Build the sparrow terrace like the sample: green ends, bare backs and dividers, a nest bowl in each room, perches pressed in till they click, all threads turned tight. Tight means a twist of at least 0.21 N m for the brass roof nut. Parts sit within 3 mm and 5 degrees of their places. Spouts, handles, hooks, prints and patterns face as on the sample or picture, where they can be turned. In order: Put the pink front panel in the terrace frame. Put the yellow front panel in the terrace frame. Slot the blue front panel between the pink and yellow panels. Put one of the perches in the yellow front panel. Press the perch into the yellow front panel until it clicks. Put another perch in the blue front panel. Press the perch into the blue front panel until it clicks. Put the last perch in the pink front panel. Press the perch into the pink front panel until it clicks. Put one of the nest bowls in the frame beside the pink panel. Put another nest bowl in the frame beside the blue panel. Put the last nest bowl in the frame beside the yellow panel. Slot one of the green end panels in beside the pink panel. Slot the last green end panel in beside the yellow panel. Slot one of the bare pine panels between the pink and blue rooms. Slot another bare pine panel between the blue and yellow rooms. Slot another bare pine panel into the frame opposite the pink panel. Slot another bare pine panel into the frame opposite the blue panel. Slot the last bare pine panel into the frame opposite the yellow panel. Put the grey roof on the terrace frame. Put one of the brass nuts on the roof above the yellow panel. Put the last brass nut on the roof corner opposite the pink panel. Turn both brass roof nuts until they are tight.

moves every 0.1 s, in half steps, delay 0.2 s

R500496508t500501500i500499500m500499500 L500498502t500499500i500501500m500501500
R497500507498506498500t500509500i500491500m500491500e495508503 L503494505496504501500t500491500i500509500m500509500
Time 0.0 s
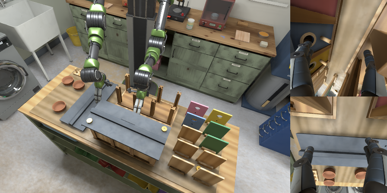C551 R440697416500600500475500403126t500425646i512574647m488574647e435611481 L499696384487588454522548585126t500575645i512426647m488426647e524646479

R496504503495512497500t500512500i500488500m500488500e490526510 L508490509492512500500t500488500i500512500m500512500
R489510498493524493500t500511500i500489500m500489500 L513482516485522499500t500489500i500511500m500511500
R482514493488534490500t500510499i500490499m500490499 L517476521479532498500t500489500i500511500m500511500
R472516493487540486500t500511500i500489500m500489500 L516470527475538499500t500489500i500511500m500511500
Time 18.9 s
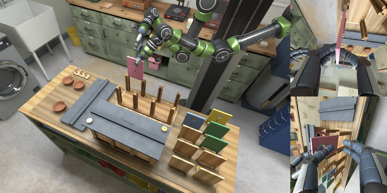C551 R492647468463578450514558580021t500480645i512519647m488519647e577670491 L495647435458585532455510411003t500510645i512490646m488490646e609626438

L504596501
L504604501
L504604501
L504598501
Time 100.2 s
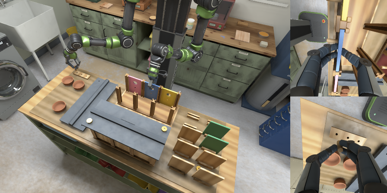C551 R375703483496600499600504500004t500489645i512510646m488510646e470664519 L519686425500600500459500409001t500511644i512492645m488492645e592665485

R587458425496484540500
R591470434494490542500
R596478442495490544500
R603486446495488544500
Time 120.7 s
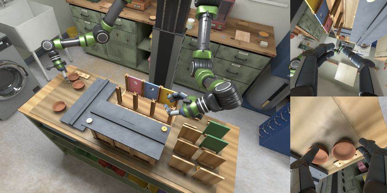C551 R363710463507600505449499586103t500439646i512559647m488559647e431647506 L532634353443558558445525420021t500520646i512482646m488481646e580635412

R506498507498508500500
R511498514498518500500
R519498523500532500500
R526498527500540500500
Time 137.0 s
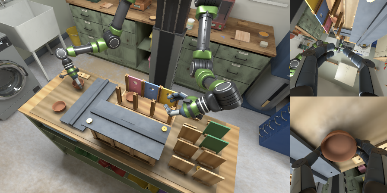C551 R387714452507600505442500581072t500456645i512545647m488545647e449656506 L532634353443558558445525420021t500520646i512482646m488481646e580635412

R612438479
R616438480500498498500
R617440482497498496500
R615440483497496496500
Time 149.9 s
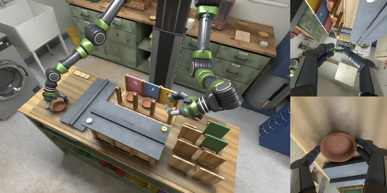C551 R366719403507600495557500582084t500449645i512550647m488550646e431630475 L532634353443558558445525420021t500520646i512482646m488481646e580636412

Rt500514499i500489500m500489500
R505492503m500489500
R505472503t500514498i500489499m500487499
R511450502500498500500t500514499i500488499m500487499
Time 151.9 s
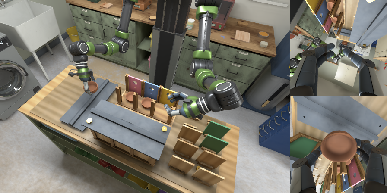C551 R429676410509600500487501599072t500456645i512544647m488545646e463657493 L532634353443558558445525421021t500520646i512482646m488481646e580635412

R629456484499460496500
R631460483499462494500
R632466485501464494500
R633472489501464496500
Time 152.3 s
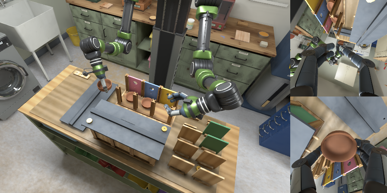C551 R451668407510599502462502593072t500456645i512544647m488545646e468657491 L532634353443558558445525421021t500520646i512482646m488481646e580635412

R635476491501466496500
R635482493501466496500
R635488493501466496500
R636494495502466498500
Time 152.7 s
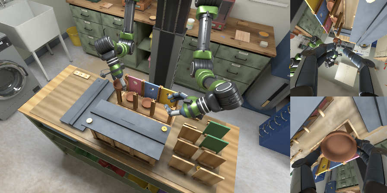C551 R475663405512599505443503582072t500456645i512544647m488545646e474657487 L532634353443558558445525421021t500520646i512482646m488481646e580635412

R636500495502468500500
R635506493502468500500
R633516491502468500500
R631526490500470500500
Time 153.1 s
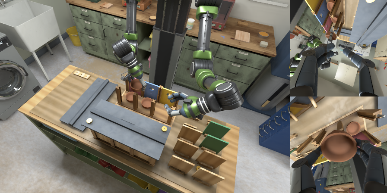C551 R499662404511599509428502569072t500456645i512544647m488545646e482656484 L533634353443558558445525421021t500520646i512482646m488481646e580635412

R628538488498470500500
R623546485496470503500
R614562481495472503500
R600576480493476506500
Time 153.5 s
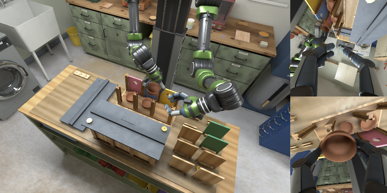C551 R523668401508599511416501554072t500456645i512544647m488545646e491654481 L533634352443558558445525421021t500520646i512482646m488481646e580635412

R568598484493484504500
R538616494
R513626502
R501620504
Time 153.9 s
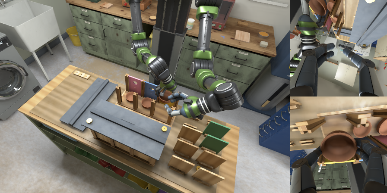C551 R539682398503600509409499542072t500456645i512544647m488545646e498652479 L533634352443558558445525420021t500520646i512482646m488481646e580635412

R497602505
R497582507
R499564506
R502552508
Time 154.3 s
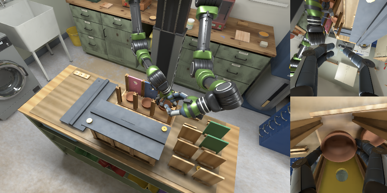C551 R540703398503600508409500542072t500456645i512544647m488545646e497655483 L532634353443558558445525420021t500520646i512482646m488481646e580635412

R501534506500498500500
R499516504
hold
hold
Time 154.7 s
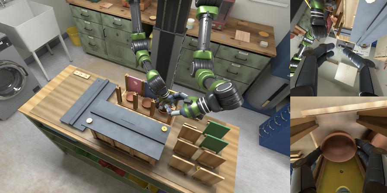C551 R540712399504600508409500541072t500456645i512544647m488545646e497655485 L533634353443558558445525420021t500520646i512482646m488481646e580635412

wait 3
R497498505
hold
hold
R498498502
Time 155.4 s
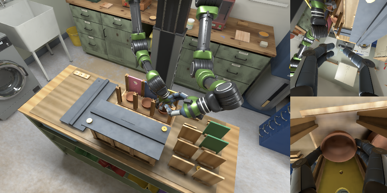C551 R540712399503600508409500541072t500456645i512544647m488545646e497655484 L533634352443558558445525420021t500520646i512482646m488481646e580635412

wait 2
R498506502
R500512502498500500500
R501516504
R501514504
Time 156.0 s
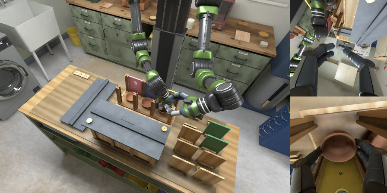C551 R540713399503600508409500541072t500456645i512544647m488545646e497655485 L533634353443558558445525420021t500520646i512482646m488481646e580635412

hold
R500504502
hold
hold
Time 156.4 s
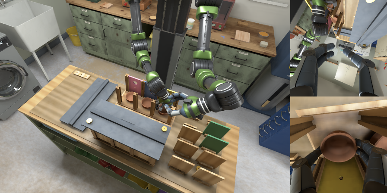C551 R540715399503600508409500541072t500456645i512544647m488545646e497655485 L533634353443558558445525420021t500520646i512482646m488481646e580635412

hold
R498500502t500507500i500494500m500494500
Rt500501500i500500501m500500501
Rt500498500i500502500m500502500
Rt500497500i500503500m500503500
Rt500496500i500503500m500503500
Rt500493500i500506500m500506500
Ri500505500m500504500
hold
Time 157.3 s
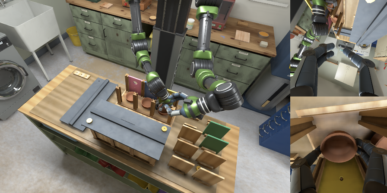C551 R540715399503600508409500541079t500452645i512548647m488549647e497655485 L533634352443558558445525420021t500520646i512482646m488481646e580635412

hold
hold
R498484502
R498462502
R498432502
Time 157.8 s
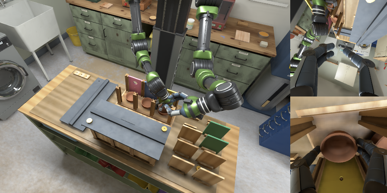C551 R540715399503600508409500541088t500447645i512552647m488552647e497655485 L533634353443558558445525420021t500520646i512482646m488481646e580635412

R498406500
R498388498
R497376496
R497384496
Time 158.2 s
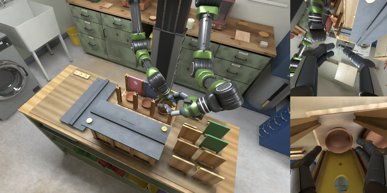C551 R540703398503600507409500541088t500447645i512552647m488552647e497655485 L533634353443558558445525421021t500520646i512482646m488481646e580635412

R497406496
R498438500
R498466502
R498484502
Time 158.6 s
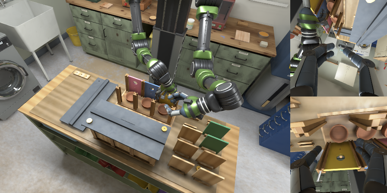C551 R540684397503600507409500541088t500447645i512552647m488552647e498653481 L533634353443558558445525421021t500520646i512482646m488481646e580635412

hold
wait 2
R498494502 L499494504
R498480502e501480496 L499480504e500480498
R498462502e501462496 L499462504e500462498
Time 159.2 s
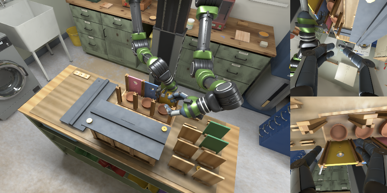C551 R540682397503600508409500541088t500447645i512552647m488552647e498652480 L533634353443558558445525420021t500520646i512482646m488481646e580635412

R499448504e502448498 L499446504e500448498
R499446504e502446498 L499446504e500444498
R499454504e500450498 L499452504e500450498
R499470504e500464498 L498470502e500464498
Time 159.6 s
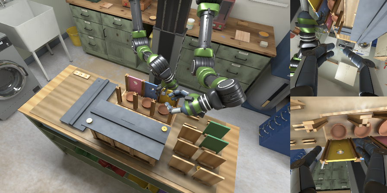C551 R540676397503600508409500541088t500447645i512552647m488552647e498647479 L533628353443558558445525420021t500520646i512482646m488481646e580631412

hold
hold
hold
hold
